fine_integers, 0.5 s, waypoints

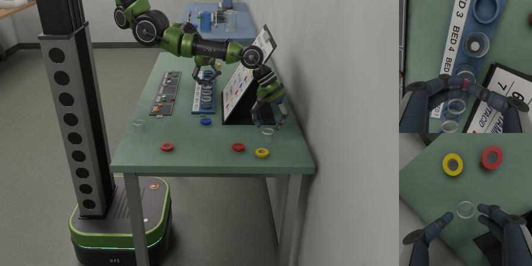R 674 -362 68, 0 0 -100, -88 47 0, 44, tips 0 -31 146, 12 30 147, -12 30 147. L 454 16 63, 6 1 -100, 98 21 6, 5, tips 0 12 129, 12 -11 131, -12 -10 131. Base. Camera 500 -1462 655, -5 87 -49, 100 4 -2
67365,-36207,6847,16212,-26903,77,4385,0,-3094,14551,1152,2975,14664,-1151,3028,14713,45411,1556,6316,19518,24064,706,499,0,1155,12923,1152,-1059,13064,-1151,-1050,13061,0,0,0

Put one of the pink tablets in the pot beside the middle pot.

67464,-36236,5680,16215,-26892,76,4356,0,-3110,14551,1152,2937,14657,-1151,3038,14707,45435,1561,6075,19511,24066,695,0,0,653,12691,1151,-681,12892,-1152,-669,12887,3,8,2
